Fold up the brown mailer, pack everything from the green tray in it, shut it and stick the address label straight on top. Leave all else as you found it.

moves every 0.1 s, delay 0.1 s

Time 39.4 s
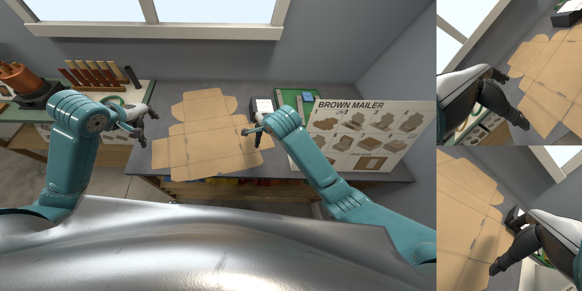C561 R536626333500600500509500600096t515488623i521606624m504606625e581605260 L439607323500600500491500400096t515512623i521394624m504394625e400603255 E506561

hold
B496502501
B485506505
B470511509
B458516512
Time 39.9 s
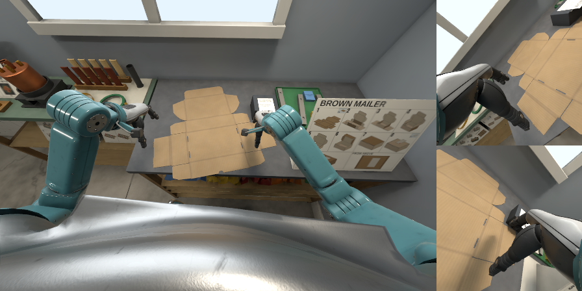C561 R536626333500600499509501600096t515488623i521606624m504606625e580605259 L439607322500600500491500400096t515512623i521394624m504394625e399603254 E506561

B450519514
B449520515
B453518514
B462515512
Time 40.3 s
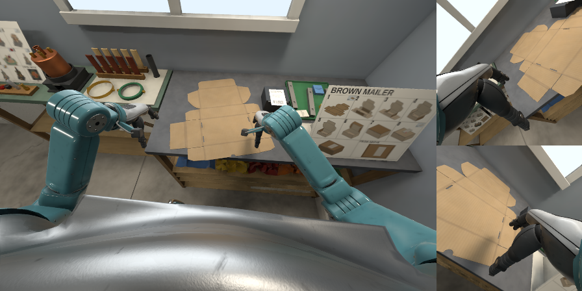C561 R536626334500600500509500600096t515488623i521606624m504606625e581605260 L439607323500600500491500400096t515512623i521394624m504394625e400603256 E506561

B474510508
B489504503
hold
hold
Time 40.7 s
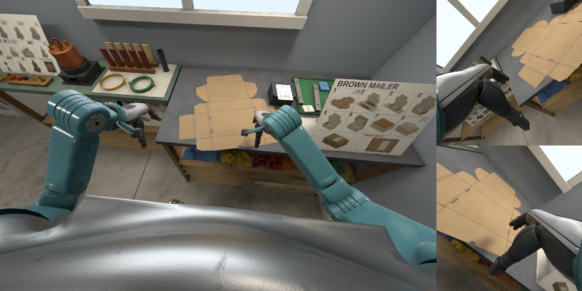C561 R536626334500600500509500600096t515488623i521606624m504606625e581605260 L439607323500600500491500400096t515512623i521394624m504394625e400603255 E506561

hold
hold
hold
hold
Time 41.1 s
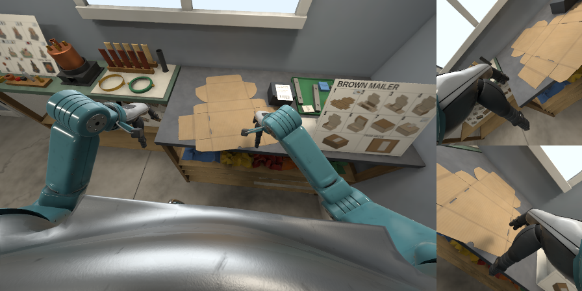C561 R536626334500600500509500600096t515488623i521606624m504606625e581605260 L439607323500600500491500400096t515512623i521394624m504394625e400603255 E506561

R506502514499498499500 L506506514499498501500
R511503528499496498500 L511512528499497501500
R516504540498494498500 L516517537499496502500
R518504544498493497500 L518520539499495503500
